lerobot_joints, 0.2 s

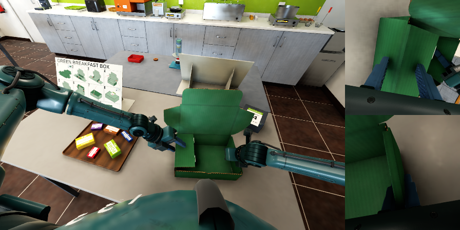R joints 64 44 -103 104 32 -54 74, 479 -173 27, 48 7 -87, 15 -99 1, 9. L joints 86 40 -125 106 72 -14 85, 435 64 83, 22 -62 -76, 12 -75 65, 48. Torso joints 492. Base. Head 12 45. Camera 107 17 602, 69 15 -71, 21 -98 0
{"right_j1.pos": 64.1, "right_j2.pos": 44.1, "right_j3.pos": -102.8, "right_j4.pos": 103.6, "right_j5.pos": 31.5, "right_j6.pos": -54.4, "right_j7.pos": 74.4, "right_grip.pos": 8, "left_j1.pos": 85.6, "left_j2.pos": 40.2, "left_j3.pos": -124.9, "left_j4.pos": 105.7, "left_j5.pos": 72.0, "left_j6.pos": -14.4, "left_j7.pos": 85.2, "left_grip.pos": 44, "t1.pos": 491.8, "forward.pos": 0.0, "left.pos": 0.0, "turn_left.pos": 0.0, "pan.pos": 12.1, "tilt.pos": 45.0}

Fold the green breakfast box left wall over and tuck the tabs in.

{"right_j1.pos": 62.9, "right_j2.pos": 43.9, "right_j3.pos": -103.1, "right_j4.pos": 102.9, "right_j5.pos": 28.9, "right_j6.pos": -53.4, "right_j7.pos": 75.4, "right_grip.pos": 0, "left_j1.pos": 84.9, "left_j2.pos": 38.2, "left_j3.pos": -122.5, "left_j4.pos": 105.6, "left_j5.pos": 67.3, "left_j6.pos": -21.6, "left_j7.pos": 90.5, "left_grip.pos": 47, "t1.pos": 491.2, "forward.pos": 0.0, "left.pos": 0.1, "turn_left.pos": 0.0, "pan.pos": 11.9, "tilt.pos": 44.9}
